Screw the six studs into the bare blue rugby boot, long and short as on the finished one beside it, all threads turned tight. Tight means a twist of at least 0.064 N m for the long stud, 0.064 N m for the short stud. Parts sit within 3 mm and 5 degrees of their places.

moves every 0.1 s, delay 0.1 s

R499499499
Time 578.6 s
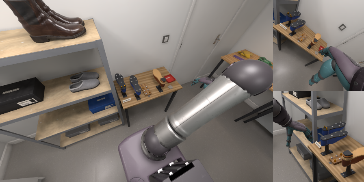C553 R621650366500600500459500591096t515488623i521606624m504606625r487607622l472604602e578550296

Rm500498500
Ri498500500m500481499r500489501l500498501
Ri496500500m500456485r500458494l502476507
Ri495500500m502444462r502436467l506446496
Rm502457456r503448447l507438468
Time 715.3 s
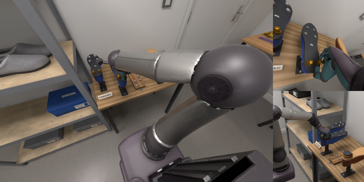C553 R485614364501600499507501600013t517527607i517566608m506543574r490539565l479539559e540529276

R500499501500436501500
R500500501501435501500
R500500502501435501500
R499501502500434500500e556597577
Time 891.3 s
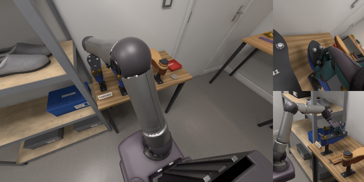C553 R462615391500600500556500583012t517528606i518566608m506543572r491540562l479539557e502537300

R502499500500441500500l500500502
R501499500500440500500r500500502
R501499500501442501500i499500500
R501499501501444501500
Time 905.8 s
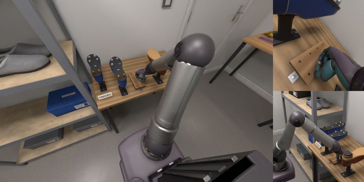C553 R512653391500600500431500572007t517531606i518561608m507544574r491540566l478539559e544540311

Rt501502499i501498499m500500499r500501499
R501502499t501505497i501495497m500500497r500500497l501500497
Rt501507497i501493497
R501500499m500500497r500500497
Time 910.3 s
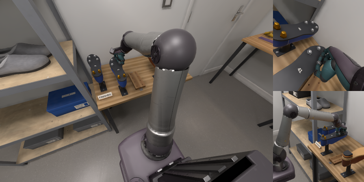C553 R474614397500600500436500577005t518532607i518560608m507545563r490543556l478541551e525533300

R502501498500548500500
R502501498500550500500
R502500497501554500500
R502500497501557500500
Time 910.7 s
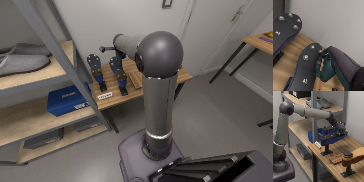C553 R474614397500600499482501598005t518532606i518560607m507545563r490543556l478541551e515532294

R502500497501562500500
R501500497501564499500
R501499497501550499500
R501497498501531499500
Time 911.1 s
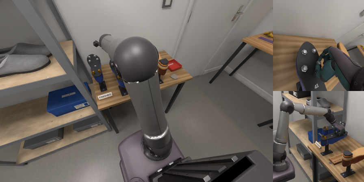C553 R474614396499600499546502589005t518532607i518560607m507545563r490543556l478541551e502535295

R501496498501514499500
hold
R502496499
R502496499
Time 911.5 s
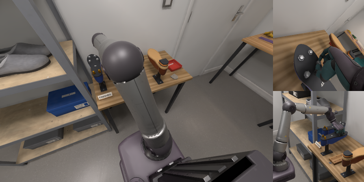C553 R474614396500600500567500574005t518533607i518560608m507545563r490543556l478541551e496538297

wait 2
R501498499t500505498i501494497
R500500498500497500500t500501500i500499500
R501500499500479500500t500498500i500502500
R501501500500459500500t500495501i500504500
R501500500500445501500t499494500i499506499m500499502r500499502l500499501
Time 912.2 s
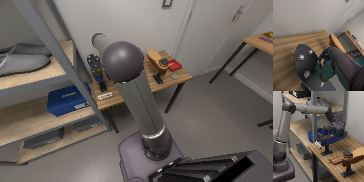C553 R474614396501600500566500575006t518532607i518561609m507545563r490543556l478541551e497537296

R501500500500440501500m500499506r500498504l500499504
R501498501501442500500t499499499m500498507r500496505l500499503
R501498501502445500500i500500499m500499507r500498506l501499505
R501498501502449500500i500499500m499500505r500499504
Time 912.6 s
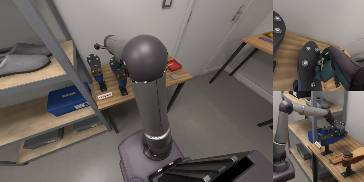C553 R474615396500600498515502599014t517527607i517567608m507544567r490542558l478540553e510533293

R501498501501450501500m499501504l500500503
R501497502501450501500r500500502l500500502
R500497502501448501500r500500502
R500498502500442502500r500500502l501500502
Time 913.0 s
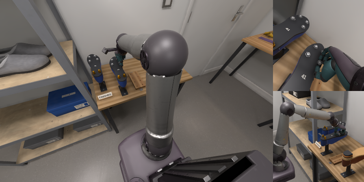C553 R474615396502600499453502588013t517528606i517567608m506543573r490540563l478540557e520532297

R499498501500437502500r500500502
R499497501500434502500
R500497500500440502500t501505500i501495500l500499501
R501497500500459502500
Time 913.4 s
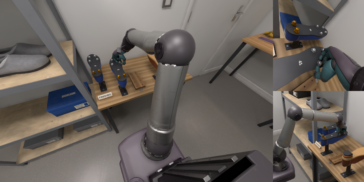C553 R474615397502600500413502549012t517528606i517567608m506543574r490540566l479540559e530537310

R501498499500478502500i500495500
R501499499t499497500i500495500
Rt499497500i500495500
R500500499499499500500i500499499
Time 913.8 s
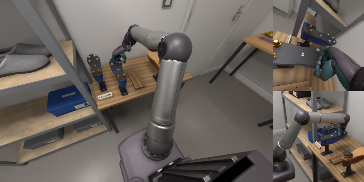C553 R473614397500600501400500507007t518531607i518562608m506543574r490540566l479539560e533543319

R501500499499508500500t501504498i501497497m500500499r500500499l500500499
R502500499500529500500t501508497i501494496m500500497r500500497l501500497
R502499499500549500500t501509496i502492496
R502498498501560500500t500506497i501493497m500500497r500500497l501501497
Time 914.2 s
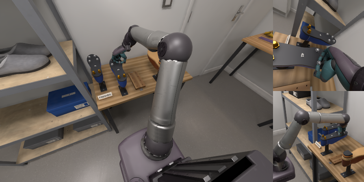C553 R473615397500600500401500515006t518531606i518560607m506543573r490540565l479539559e533542317

R503499498501562500500t501507497m500500497r500500497l501501497
R503499498501559501500i501492496m500500497r500500497
R502499498501555501500m500500497r500500497l500500498
R502499497501553501500m500500497r500500497l500500498
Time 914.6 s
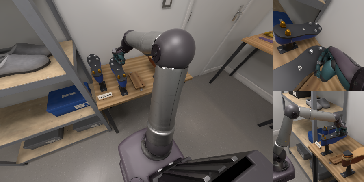C553 R474615397501600499425502566005t517532606i518560607m506544569r490540562l479540556e525534302

R501499497501551501500
R501499497501551500500m501500497r500501498l500501498
R501498497501551500500
R501499497501557499500
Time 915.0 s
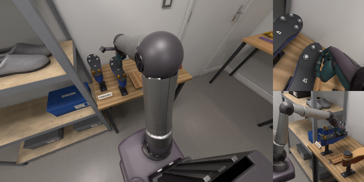C553 R474615396500600499481501598005t518533606i518561607m506544565r491540558l479540553e515532294

R501498497502563499500t500504499i501492497m500501499r500501499l500501499
R501498498502552499500t500502499i501497499l500500499
Rt500499500i500501500m500500501r500499500l500500501
R501499499501497499500t500497500i500503500r500499501l500499501
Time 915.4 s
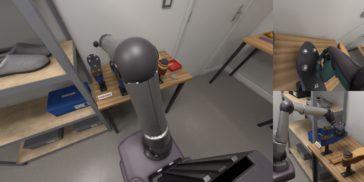C553 R474614396499600499542501591005t518533606i518561608m507544564r491541557l478541552e503535294

R501499500500465499500t500495500i499505500
R502499500500448500500
R501499500500444500500
R501498501501447500500m500499504r500500503l500500502
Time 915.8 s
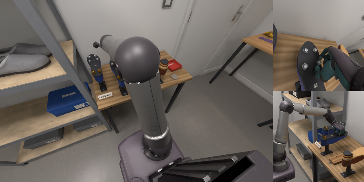C553 R474615396500600499523501597012t518528606i517565608m507544565r491540558l478540553e507534293

R501498501501449500500m499500506r500500504l500500503
R501498501501449501500m499500506r500499503l500499503
R501498502501449501500m500500505r500500502l500500502
R500498502501446502500r500500502l500500502
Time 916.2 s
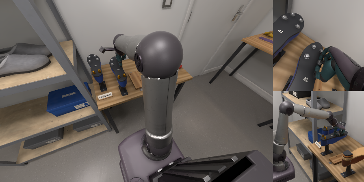C553 R474615396501600498466502594012t518528606i517566608m506543570r491540562l478540555e517532295

R499497502501443502500m500500502
R499497501501438502500r499500503l501499503
R499497501500432502500e533528556
R500497500500438502500t500505500i501495500m500500501r500500502
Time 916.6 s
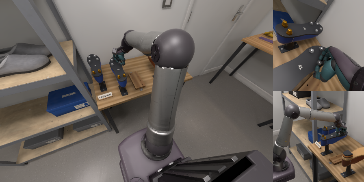C553 R474615397502600499424502564012t518528606i517566608m506543573r491540563l478540557e527535306

R501498500500457502500
hold
Rt499498500i500495500
Ri500495500
